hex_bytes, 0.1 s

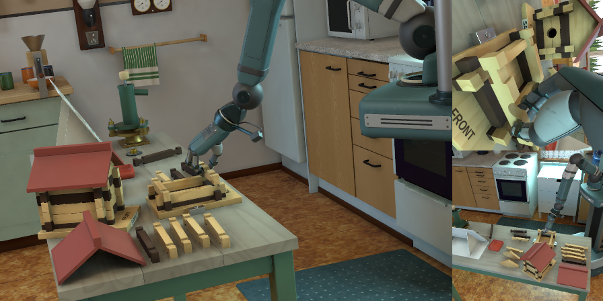R -105 470 1719, -12 83 54, -94 7 -32, 12, tips 15 33 124, 24 60 125, 6 59 126. Base. Camera 550, -3 24 97, 99 11 0

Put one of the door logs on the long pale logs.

8048028038078077F1FFF800800800800800800800800800800800800
